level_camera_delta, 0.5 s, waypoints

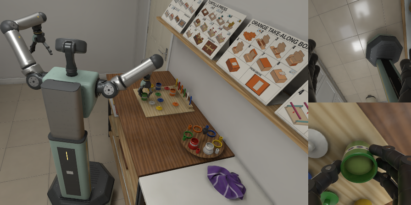R 40 1046 1569, -2 100 0, -95 -2 31, 49, tips 0 -35 145, 23 23 146, 0 32 146, -23 22 147. L -819 785 1653, 0 100 0, 100 0 -6, 126, tips 0 76 145, 23 -74 147, 0 -74 147, -23 -74 147. Base. Camera 1104, 7 58 81, 99 -12 0

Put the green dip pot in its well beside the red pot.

R526457465500500500484t500516497i500493498m500491499r500492498 L500500500500500500500 B500500500
